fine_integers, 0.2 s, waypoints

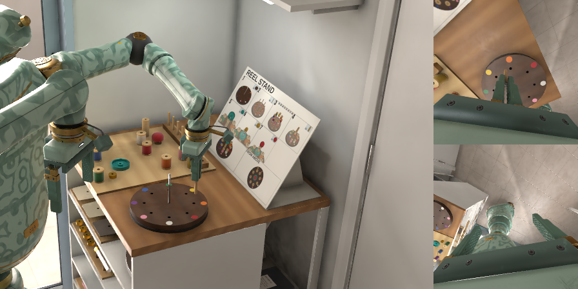R 376 -168 366, 0 0 -100, 0 -100 0, 110. L 430 390 108, 1 1 -100, 0 -100 -1, 7. Base. Camera 980 -1145 1086, -27 84 -47, 94 33 5
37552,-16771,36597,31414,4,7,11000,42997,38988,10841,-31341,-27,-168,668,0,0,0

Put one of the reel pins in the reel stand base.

37527,-16741,36591,31416,4,-16,11000,43353,37557,9601,-31418,-10,-1,43,-31,-7,3
